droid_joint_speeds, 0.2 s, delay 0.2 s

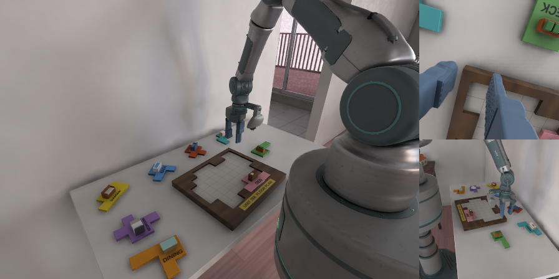R joints 41 53 100 0 28 -117, 448 -367 863, -1 1 -100, -97 25 1, 40. Torso joints 287. Base. Camera 141 442 1331, 43 -77 -48, -87 -49 0

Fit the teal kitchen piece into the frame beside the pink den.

[0.04, 0.57, -1.37, 0.00, 0.80, -0.04, 0.56, 0.000, 0.000, 0.000, 0.00]
